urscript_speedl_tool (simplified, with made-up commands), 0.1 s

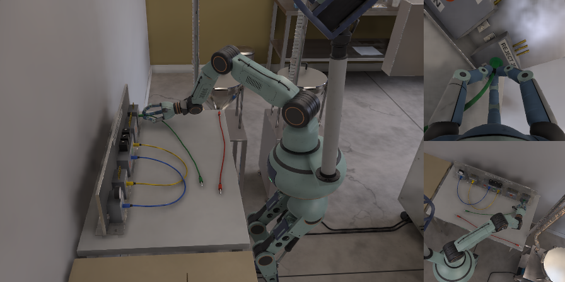R -310 954 1610, -97 21 -7, -17 -48 86, 4, tips 0 -12 146, 9 7 145, -6 2 144. Base. Camera 1856, 1 57 82, 100 -2 0

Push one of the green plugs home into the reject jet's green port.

speedl(in_tool([-0.011, -0.007, -0.028, 0.00, 0.00, 0.00]), a=5)
rq_move(203)
set_thumb([0.000, -0.032, 0.020])
set_index([0.035, 0.020, 0.038])
set_middle([-0.034, 0.024, 0.039])
set_base([0.000, 0.000, 0.00])
